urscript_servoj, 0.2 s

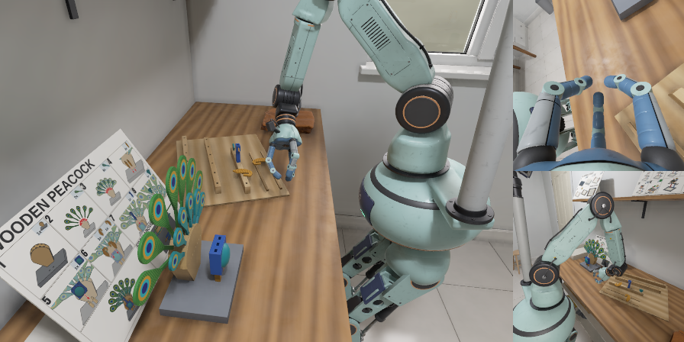R joints 25 31 128 54 60 -15, 309 31 112, -6 76 -65, 51 -53 -67, 22, tips 0 -19 147, 16 9 146, -17 9 146. Torso joints 283. Base. Camera 312 805 595, 9 -85 -52, -99 -11 2
servoj([0.4279, 0.5498, 2.2301, 0.9495, 1.0444, -0.2703])
rq_move(216)
set_thumb([0.000, -0.019, 0.147])
set_index([0.016, 0.009, 0.146])
set_middle([-0.017, 0.009, 0.146])
set_torso([0.283])
set_base([0.000, 0.000, 0.0000])

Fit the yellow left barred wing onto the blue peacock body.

servoj([0.4845, 0.5878, 2.2866, 1.1413, 1.1070, -0.2631])
rq_move(215)
set_thumb([0.000, -0.019, 0.146])
set_middle([-0.017, 0.010, 0.147])
